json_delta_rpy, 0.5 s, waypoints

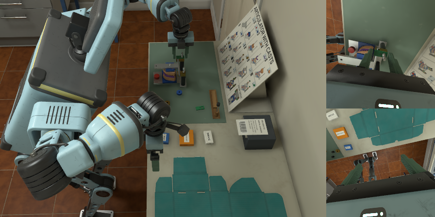R 375 -328 278, 0 0 -100, 0 -100 0, 110. L 489 290 104, 1 0 -100, 100 2 1, 44. Base. Camera 397 -911 1206, 0 63 -78, 100 -2 -1

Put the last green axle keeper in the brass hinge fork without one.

{"left": {"position": {"x": 1.3, "y": -3.4, "z": 14.9}, "rotation": {"roll": 0.0, "pitch": 0.0, "yaw": -1.0}}, "base": {"forward": 0.0, "left": 0.1, "turn_left": 0.0}}
